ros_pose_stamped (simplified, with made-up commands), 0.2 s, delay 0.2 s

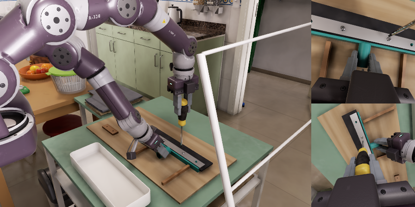R 599 -186 210, 1 -1 -100, -98 21 -1, 29. L 542 -141 31, 56 -8 -82, -2 -100 9, 28. Base. Camera 21 -712 616, 59 68 -44, 75 -66 -1
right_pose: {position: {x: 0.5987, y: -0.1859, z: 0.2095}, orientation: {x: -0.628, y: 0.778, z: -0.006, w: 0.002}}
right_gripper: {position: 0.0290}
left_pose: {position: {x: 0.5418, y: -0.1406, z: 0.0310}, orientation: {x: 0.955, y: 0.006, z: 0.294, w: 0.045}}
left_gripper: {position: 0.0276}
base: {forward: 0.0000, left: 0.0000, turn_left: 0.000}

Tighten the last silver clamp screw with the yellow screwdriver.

right_pose: {position: {x: 0.5967, y: -0.1272, z: 0.2161}, orientation: {x: -0.797, y: 0.603, z: -0.014, w: 0.008}}
right_gripper: {position: 0.0189}
left_pose: {position: {x: 0.5416, y: -0.1403, z: 0.0309}, orientation: {x: 0.955, y: 0.005, z: 0.293, w: 0.045}}
left_gripper: {position: 0.0213}
base: {forward: -0.0001, left: -0.0002, turn_left: 0.000}
